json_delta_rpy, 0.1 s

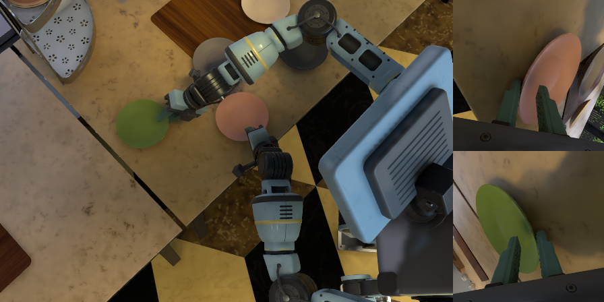R 728 -327 786, 69 16 -71, -69 -14 -71, 22. L 481 -277 784, 27 -66 -70, 27 -65 71, 22. Camera 518 232 2097, 2 -33 -94, -100 -1 -2

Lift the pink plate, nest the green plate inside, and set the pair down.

{"right": {"position": {"x": 0.2, "y": 0.3, "z": -0.3}, "grip": 0.00}, "left": {"position": {"x": 0.3, "y": -0.1, "z": 0.7}, "grip": 0.00}}
